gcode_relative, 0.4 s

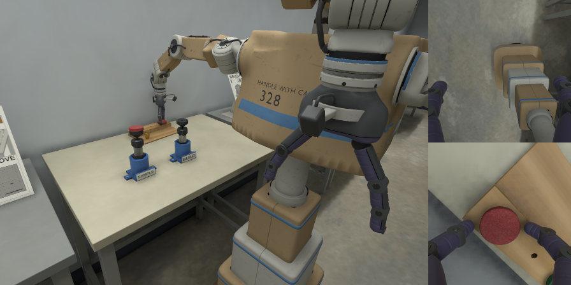R -39 -792 46, 0 0 -100, 70 71 0, 61, tips 0 -39 146, 0 38 147. L 368 178 309, 0 0 -100, 0 -100 0, 126, tips 0 75 146, 0 -74 147. Base. Camera 660 250 506, -66 -61 -43, -69 72 4

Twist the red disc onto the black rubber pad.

T1 G91 G1 X0.0 Y0.0 Z0.0 A0.0 B0.0 C0.0 S33.4
T1 M100 (thumb) 0.0 10.5 -0.7
T1 M100 (index) 0.0 -9.4 0.1
